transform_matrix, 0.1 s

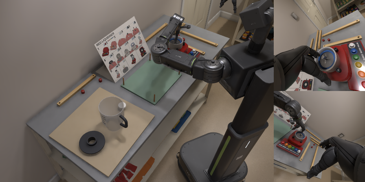R 449 -155 1285, 0 0 -100, 94 35 0, 81, tips 13 -10 103, 18 88 105, 3 90 105, -11 90 102, -24 88 86. L 603 92 1048, -7 4 -100, -89 46 8, 76, tips 12 7 104, 17 -81 107, 3 -84 105, -11 -83 102, -23 -80 90. Base. Camera -588 881 2051, 62 -25 -74, -39 -92 -1
right matrix: -0.347 0.938 0.000 0.449 0.938 0.347 0.002 -0.155 0.002 0.001 -1.000 1.285; gripper: 0.081; thumb: 0.013 -0.010 0.103; index: 0.018 0.088 0.105; middle: 0.003 0.090 0.105; ring: -0.011 0.090 0.102; little: -0.024 0.088 0.086
left matrix: -0.457 -0.886 -0.073 0.603 -0.889 0.455 0.041 0.092 -0.003 0.084 -0.996 1.048; gripper: 0.076; thumb: 0.012 0.007 0.104; index: 0.017 -0.081 0.107; middle: 0.003 -0.084 0.105; ring: -0.011 -0.083 0.102; little: -0.023 -0.080 0.090
base: 0.000 0.000 0.000

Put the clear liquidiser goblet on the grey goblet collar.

right matrix: -0.347 0.938 0.001 0.449 0.938 0.347 0.001 -0.155 0.000 0.002 -1.000 1.285; index: 0.018 0.089 0.105
left matrix: -0.378 -0.924 -0.062 0.588 -0.926 0.377 0.029 0.121 -0.003 0.068 -0.998 1.054; gripper: 0.059; thumb: 0.012 -0.003 0.104; index: 0.017 -0.075 0.106; middle: 0.003 -0.072 0.105; ring: -0.011 -0.072 0.102; little: -0.023 -0.070 0.092
